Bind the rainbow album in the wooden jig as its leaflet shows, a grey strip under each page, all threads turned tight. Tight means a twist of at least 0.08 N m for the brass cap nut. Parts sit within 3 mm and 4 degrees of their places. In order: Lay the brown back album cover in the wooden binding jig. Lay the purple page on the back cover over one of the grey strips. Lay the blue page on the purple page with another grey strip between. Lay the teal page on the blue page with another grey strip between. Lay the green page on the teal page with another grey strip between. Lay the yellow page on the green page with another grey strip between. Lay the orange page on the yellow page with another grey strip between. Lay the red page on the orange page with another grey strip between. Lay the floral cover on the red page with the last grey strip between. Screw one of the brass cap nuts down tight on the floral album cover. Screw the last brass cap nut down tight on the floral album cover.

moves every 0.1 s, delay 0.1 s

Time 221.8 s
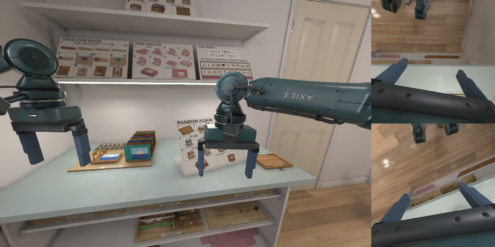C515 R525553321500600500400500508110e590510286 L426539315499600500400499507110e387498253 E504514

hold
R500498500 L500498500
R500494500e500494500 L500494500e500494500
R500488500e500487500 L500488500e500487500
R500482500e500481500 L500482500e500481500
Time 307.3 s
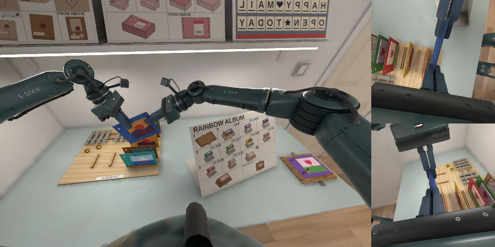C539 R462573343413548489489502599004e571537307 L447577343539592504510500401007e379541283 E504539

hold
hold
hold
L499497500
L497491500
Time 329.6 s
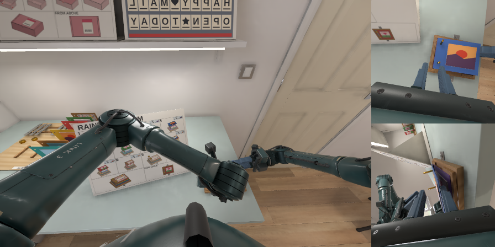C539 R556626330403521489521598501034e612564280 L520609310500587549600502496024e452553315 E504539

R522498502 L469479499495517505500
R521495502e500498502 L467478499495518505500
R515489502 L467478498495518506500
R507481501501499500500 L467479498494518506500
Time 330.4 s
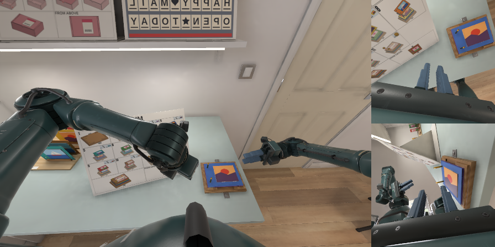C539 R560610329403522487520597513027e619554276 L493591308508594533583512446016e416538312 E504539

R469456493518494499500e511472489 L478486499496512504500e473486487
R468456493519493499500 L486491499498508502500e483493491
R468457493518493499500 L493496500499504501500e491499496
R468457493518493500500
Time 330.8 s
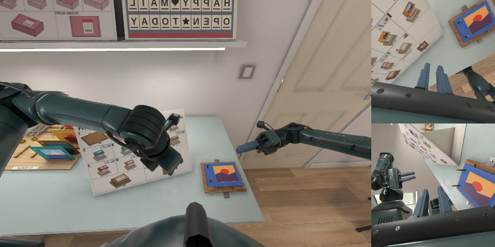C539 R548594327405527484520590538021e622545273 L486587308509595529575513435016e408534308 E504539

R468456494518493500500
R468457493518493500500
R471460494517494500500
R476467495514495500500
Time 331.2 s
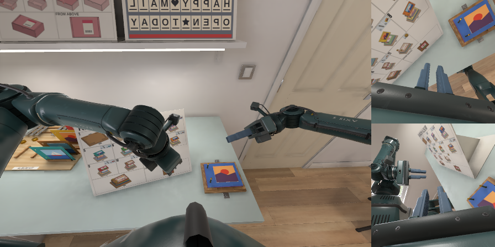C539 R534576324407532483515577562021e623539272 L486587308509595528575513435016e407535308 E504539

R483477497509497500500
R490488498505498500500
R496495500
hold
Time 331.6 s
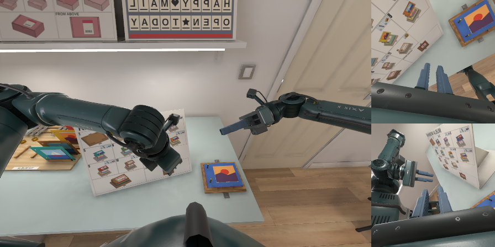C539 R527567323408535483513569572021e622535273 L486587308508595529575513435016e407535308 E504539

hold
hold
B500501500
B500503500
B499505499
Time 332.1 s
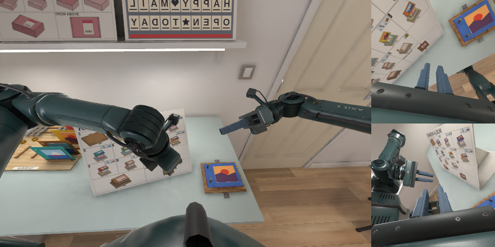C539 R527567323408534483512569572021e622535273 L486587308508595529575513435016e407535308 E504539

B499508499
R500499499 B499511499
B499514499
L499500500 B499516498
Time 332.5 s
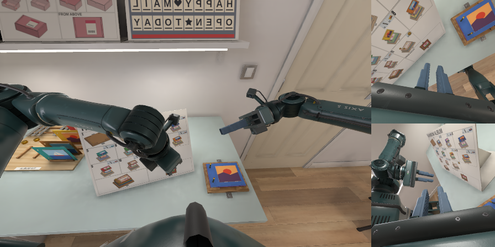C539 R528567323408534483512569571021e622535273 L486587308508595529575513435016e408535308 E504539

B498518497
B498521497
B498523497
B498525497
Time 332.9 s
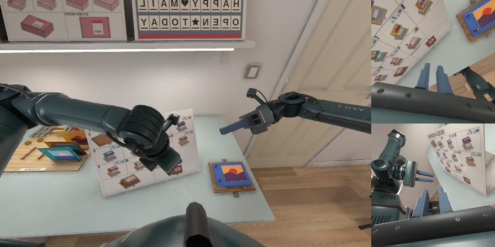C539 R528567323408534483512569572021e622535273 L486587308508595529575513435016e407535308 E504539

B497528497
B497530497
R499500500 B497532496
B497533496
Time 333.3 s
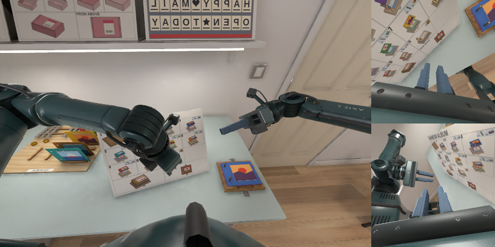C539 R528567323408534483512569572021e622535273 L486587308509595529575513435016e407535308 E504539

B497535496
B497536496
B497537495
B497538495
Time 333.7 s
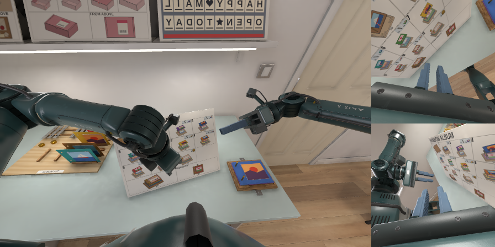C539 R528567323408535483513569572021e622535273 L486587308509595529575513435016e407535308 E504539

B496540495
B496540495
B496540495
B497541495
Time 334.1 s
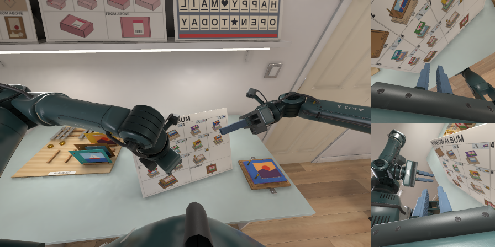C539 R528567323408534483512569572021e622535273 L486587308509595529575513435016e407535308 E504539

B496541495
B496541495
B496540496
B497540496
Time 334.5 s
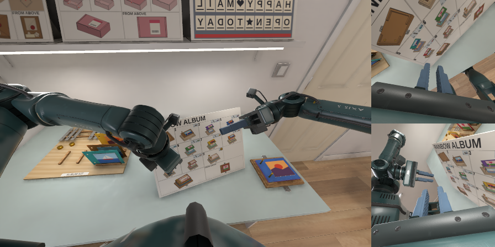C539 R528567323408534483512569572021e622535273 L486587308509595529575513435016e407535308 E504539

B497539495
B497538495
B496537495
B496536496
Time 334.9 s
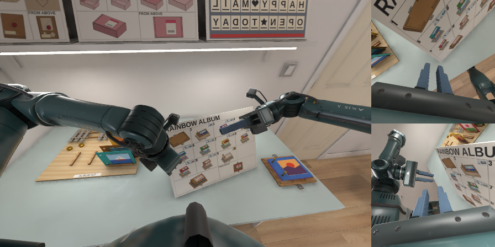C539 R528567323408534483512569571021e622535273 L486587308509595529575513435016e407535308 E504539

B497535496
B497534496
B497532496
B497530496
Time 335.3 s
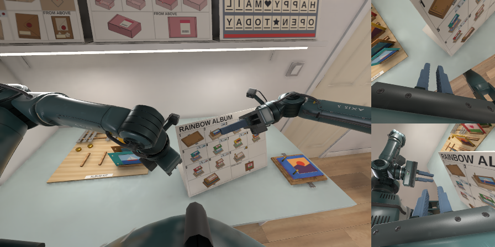C539 R528567323408534483512569571021e623535273 L486587308509595529575513435016e409535308 E504539

B498527497
B498526497
B498524497
B498521497
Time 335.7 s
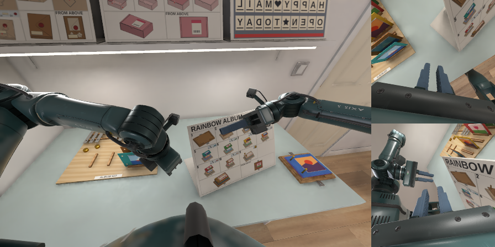C539 R528567323408534483513569571021e622535273 L486587308509595529575513435016e407535308 E504539

B498518498
B498516498
B499514498
B499511499
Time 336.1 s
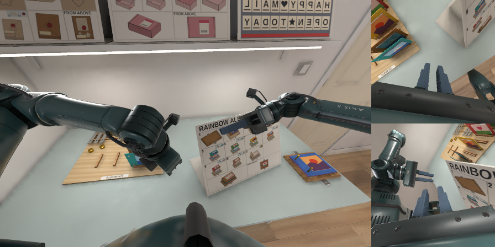C539 R528567323408535483513569572021e622535273 L486587308509595529575513435016e407535308 E504539

B499508499
B500505499
hold
hold
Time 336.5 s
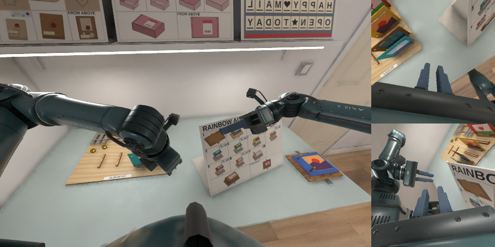C539 R528567323408535483513569572021e622535273 L486587308509595529575513435016e407535308 E504539

hold
hold
hold
R498497502502499500500 L495502504499503501500
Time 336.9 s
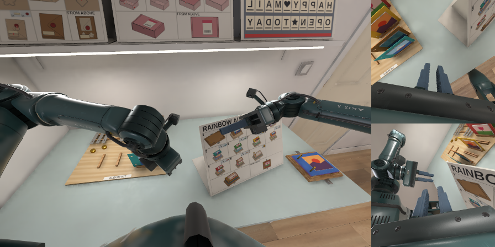C539 R528567323408534483512569572021e622535273 L486587308509595529575513435016e407535308 E504539

R495494503504498500500 L488505509498507502500
R490490506507497500500 L479509515496512503500
R485488509510496499500 L473512520495516504500
R481488512513496499500 L470513523495518505500
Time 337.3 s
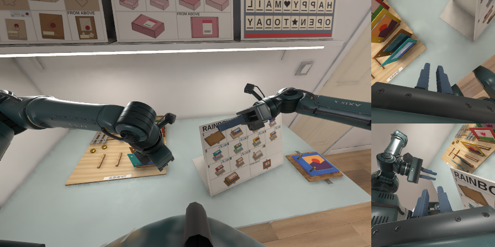C539 R524564326409537482510561578021e619533276 L478590314508597523563513423016e398538302 E504539

R478490514515495500500 L470513523495518505500
R475491516516494500500 L470512523494518505500
R473493519517494499500 L469512524494519505500
R470493520518494499500 L469513524495519504500
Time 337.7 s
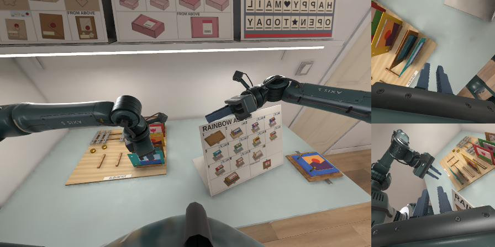C539 R513560332410541484503541591021e612532285 L465596325505599513539510409016e390540296 E504539

R469494520518494500500e474494523 L469513523495518504500
R469494521518493500500e473494521 L472511521496517505500
R470495521518493499500e472496520 L477509518497515504500
R473495518517494499500e475496516 L484506512498510503500
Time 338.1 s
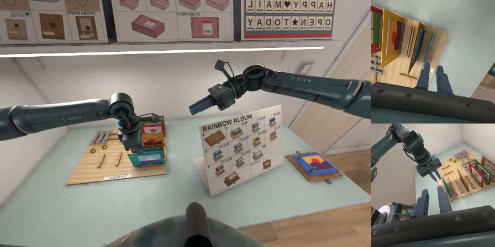C539 R502557340412546486494519598021e603530292 L454600333501600507518507402016e387541293 E504539

R477495515514496500500 L491503507499505502500
R485497510509498500500 L496501503499502501500
R492499506505499500500
hold
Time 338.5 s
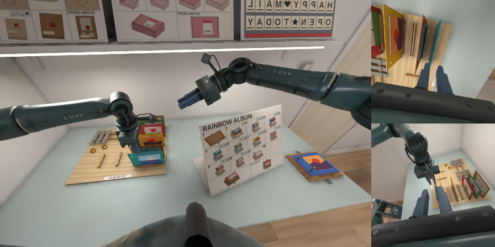C539 R493556346413549489488501599021e593528298 L450602336499600505510505401016e387542293 E504539

hold
hold
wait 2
L501500500
hold
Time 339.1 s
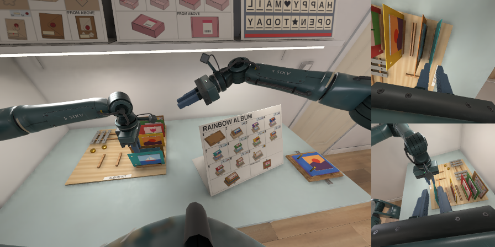C539 R493556346413549490488501599021e593528298 L450602336499600505511505401016e387542293 E504539

hold
hold
L501503501501500500500
L503508502502500500500
L504515502502500500500e503502503
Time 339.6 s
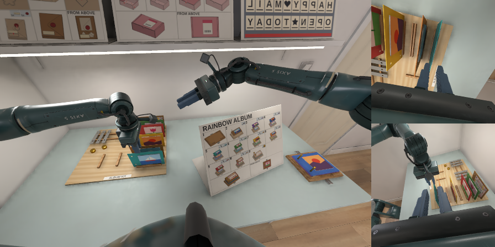C539 R493556346413549490488501599021e593528298 L451603336499600506511506401016e387542293 E504539

L504520503502500500500
L502521503
L501522502501500500500
L500520502
